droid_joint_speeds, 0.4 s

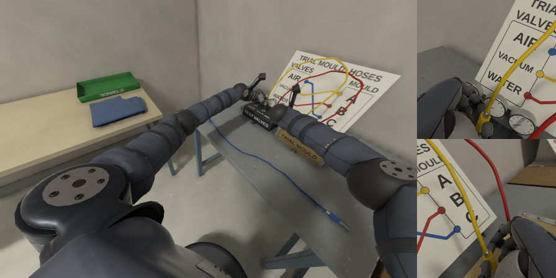R joints 87 -11 -105 39 -143 83 -15, 774 -11 104, 80 8 -60, 9 -100 0, 3, tips 17 34 106, 18 59 107, 7 45 62, -11 43 55, -23 42 50. L joints 70 22 -56 44 69 -33 54, 837 167 102, 34 -72 -61, -90 -43 0, 3, tips 18 -34 106, 18 -58 108, 7 -45 63, -10 -43 56, -22 -42 50. Torso joints 615. Base. Camera 116 47 507, 57 40 -72, 58 -81 0

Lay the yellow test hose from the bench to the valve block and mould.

[-0.07, -0.11, -0.08, -0.17, -0.06, -0.03, -0.03, 1.00, 0.002, 0.008, -0.004, -0.001, -0.003, 0.003, 0.000, 0.000, 0.002, 0.000, 0.000, 0.000, 0.000, 0.000, 0.000, -0.07, 0.02, 0.00, 0.05, -0.06, 0.12, 0.00, 1.00, 0.000, 0.000, 0.000, 0.000, 0.000, 0.000, 0.000, 0.000, 0.000, 0.000, 0.000, 0.000, 0.000, 0.000, 0.000, 0.000, 0.000, 0.000, 0.000]
